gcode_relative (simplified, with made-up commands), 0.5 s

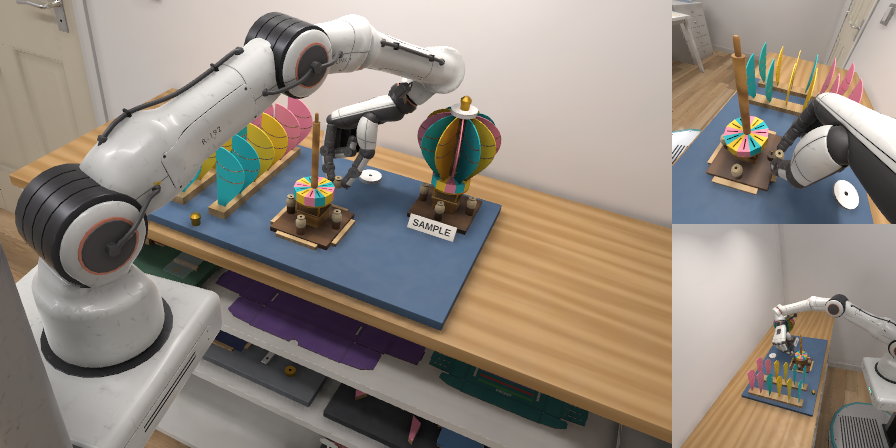R 622 -159 955, -41 9 -91, 24 97 -1, 5, tips 21 47 176, 23 81 178, 9 64 89, -14 60 80, -31 59 72. Base. Camera -405 -441 1613, 78 21 -59, 30 -95 5

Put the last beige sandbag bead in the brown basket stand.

G91 G1 X-10.5 Y19.8 Z-14.1 A0.7 B1.7 C3.9 S0.0
